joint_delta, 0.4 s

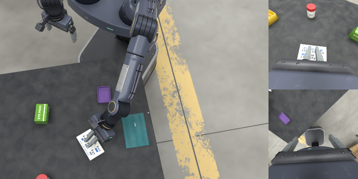R joints -42 32 -9 76 -12 84 36, 446 -3 249, 0 0 -100, 0 -100 0, 110. L joints 9 55 -10 60 36 33 109, 745 284 51, 62 -31 -72, -45 -89 0, 15. Torso joints 466. Camera 995 586 1383, -38 -17 -91, -47 88 3

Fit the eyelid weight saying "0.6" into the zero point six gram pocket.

L493359461702505427519500
